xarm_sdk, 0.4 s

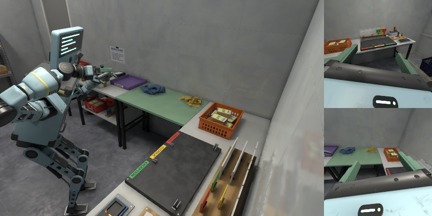R 398 -222 574, 85 49 -17, 52 -79 32, 110. L 402 260 347, 45 -89 -7, -86 -42 -29, 110. Base. Camera 468 -1244 885, 23 85 -48, 97 -24 4
right.set_servo_cartesian([398.4, -222.4, 573.8, 117.3, -68.6, 94.4])
right.set_gripper_position(850)
left.set_servo_cartesian([402.1, 260.5, 347.1, -103.4, -72.9, -140.2])
left.set_gripper_position(850)
base.move(0.0, 0.0, 0.0)

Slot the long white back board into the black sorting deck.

right.set_servo_cartesian([401.2, -221.6, 573.5, 117.6, -68.6, 94.2])
left.set_servo_cartesian([404.5, 261.1, 346.4, -103.6, -72.9, -140.1])
base.move(42.0, 11.4, -5.3)
